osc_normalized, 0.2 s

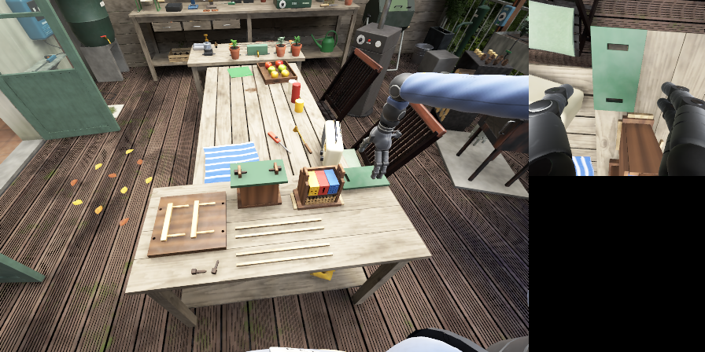R 845 -576 136, 3 1 -100, -100 -1 -3, 148, tips 0 -86 177, 15 85 178, -15 85 178. Base. Camera 138 -18 866, 67 -7 -74, -11 -99 0

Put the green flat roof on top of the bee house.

[-0.001, 0.001, -0.211, 0.000, 0.000, 0.000, -0.95, 0.000, 0.000, 0.000, 0.000, 0.000, 0.000, 0.000, 0.000, 0.000, 0.000, 0.000, 0.000]
